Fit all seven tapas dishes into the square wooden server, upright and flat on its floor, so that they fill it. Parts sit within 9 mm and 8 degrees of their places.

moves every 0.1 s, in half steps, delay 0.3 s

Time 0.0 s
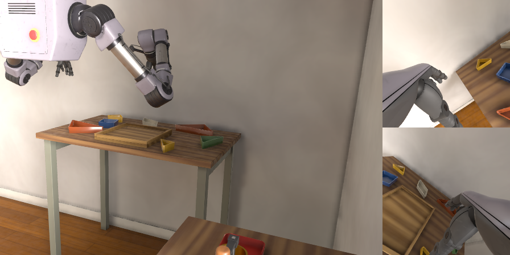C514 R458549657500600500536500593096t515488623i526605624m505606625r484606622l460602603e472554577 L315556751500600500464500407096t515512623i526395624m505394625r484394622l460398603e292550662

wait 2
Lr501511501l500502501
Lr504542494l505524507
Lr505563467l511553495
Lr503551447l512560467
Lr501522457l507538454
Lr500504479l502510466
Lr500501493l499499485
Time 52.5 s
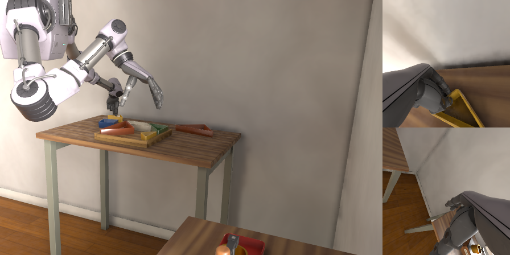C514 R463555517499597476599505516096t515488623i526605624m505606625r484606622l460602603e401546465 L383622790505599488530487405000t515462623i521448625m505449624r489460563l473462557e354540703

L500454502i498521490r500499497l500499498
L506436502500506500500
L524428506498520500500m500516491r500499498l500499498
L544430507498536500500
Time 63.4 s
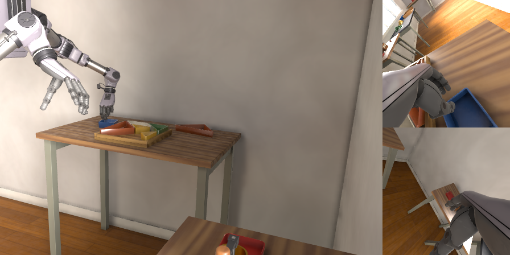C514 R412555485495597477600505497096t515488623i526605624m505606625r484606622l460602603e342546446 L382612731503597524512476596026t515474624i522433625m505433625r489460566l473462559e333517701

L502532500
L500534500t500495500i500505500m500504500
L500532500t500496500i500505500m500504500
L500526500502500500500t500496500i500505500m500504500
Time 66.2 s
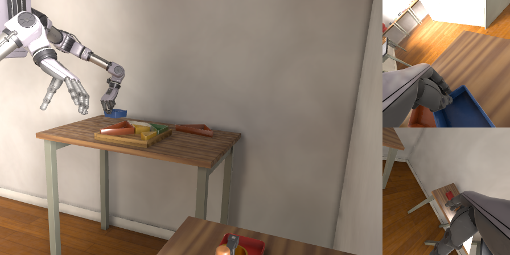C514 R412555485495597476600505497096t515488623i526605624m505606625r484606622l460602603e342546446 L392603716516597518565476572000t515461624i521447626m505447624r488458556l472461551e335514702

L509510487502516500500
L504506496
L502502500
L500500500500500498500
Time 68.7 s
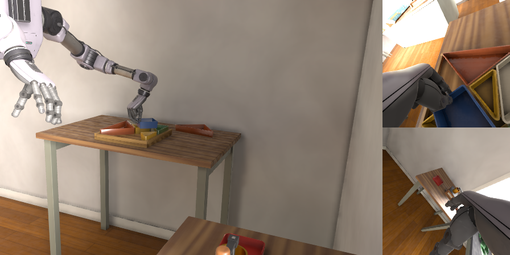C514 R405555455490597478597505476096t515488623i526605624m505606625r484606622l460602603e328546432 L436605678523597509591476535000t515461624i521447626m505447624r488457556l472460551e373528678

L500532500
L502532500
L502528500
L500524500
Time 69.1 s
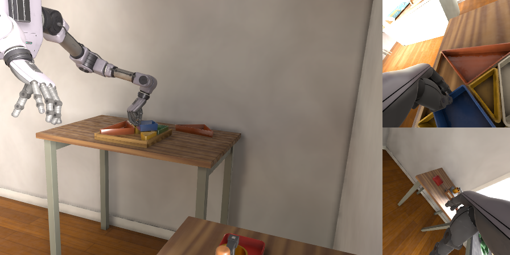C514 R405555455490597478597505476096t515488623i526605624m505606625r484606622l460602603e328546432 L436610678523597510590475536000t515461624i521447626m505447624r488457556l472460551e373535674

L500520500
L500514500
L502508500
L500504502
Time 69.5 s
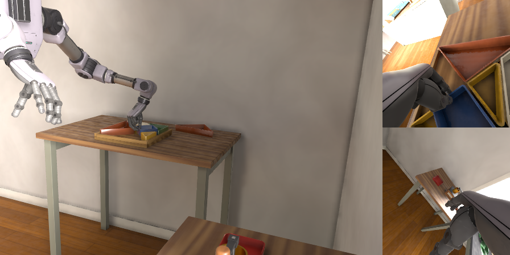C514 R405555455490597478597505476096t515488623i526605624m505606625r484606622l460602603e328546432 L436616678523597510590475536000t515461624i521447626m505447624r488457556l472460551e373540670

hold
hold
L500500500
hold
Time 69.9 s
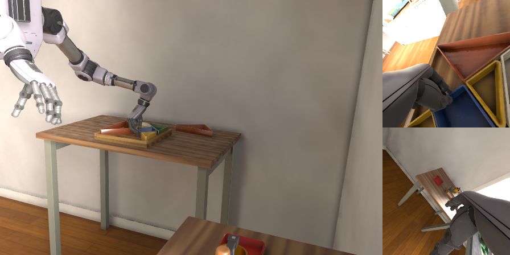C514 R405555455490597478597505476096t515488623i526605624m505606625r484606622l460602603e328546432 L436618678523597510590475536000t515461624i521447626m505447624r488457556l472460551e373541669

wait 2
L500502500t503480492i499513495m500507497
Lt500499500i500501500m500501500
Lt500501500i500499500m500499500
L500500500
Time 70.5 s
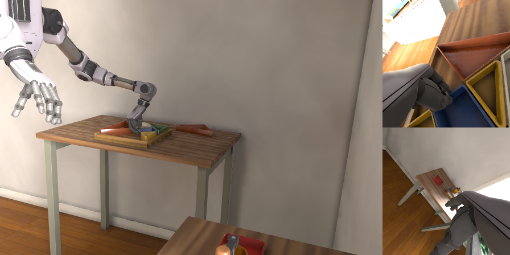C514 R405555455490597478597505476096t515488623i526605624m505606625r484606622l460602603e328546432 L436618678523597510590475536000t515461624i521447625m505447624r488457556l472460551e373541669

L500498500t500499499i500499499m500499499
L498494498t500500499i500498500m500498500
L498488498t500503499i501494500m500495500
L498478502t501508500i501490500m500491501r500502504l500501504
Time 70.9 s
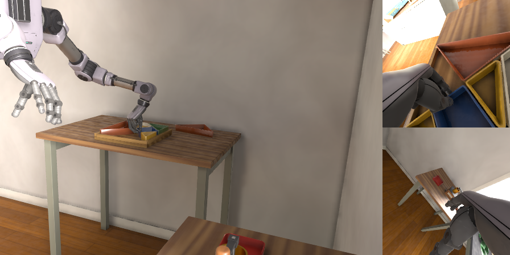C514 R405555455490597478597505476096t515488623i526605624m505606625r484606622l460602603e328546432 L436618678523597510590475536003t515464625i521446626m505446625r488457556l472460551e373541669

L501462510500496500500t501511500i501489500m500489501r500503506l501503505
L500448522500492500500t500507501r500503507l501502506
L502452546500484498500t500503500r500501506l500501504
L500464570502476496500l500500503
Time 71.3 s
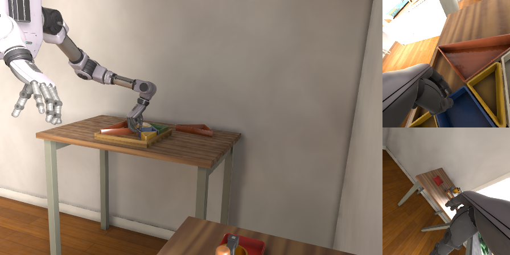C514 R405555455490597478597505476096t515488623i526605624m505606625r484606622l460602603e328546432 L436614678523597510590474536015t515469624i522438625m505439625r488458558l472461553e373537673

L500482594502468494500m500499500l500500502
L502494606503466492500r500500501
L502504602505466492500
L500512580504472496500
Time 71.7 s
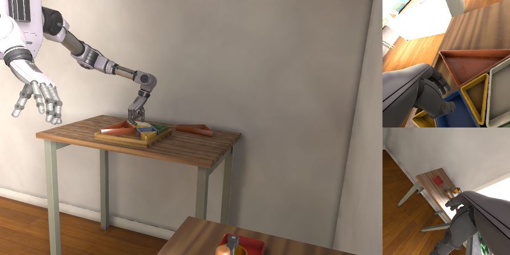C514 R405555456490597478597505476096t515488623i526605624m505606625r484606622l460602603e328546432 L436606689524596515584472547026t515474624i522433626m505433625r489460565l473462558e374524680

L500516550502482498500
L500516526502492498500
hold
hold
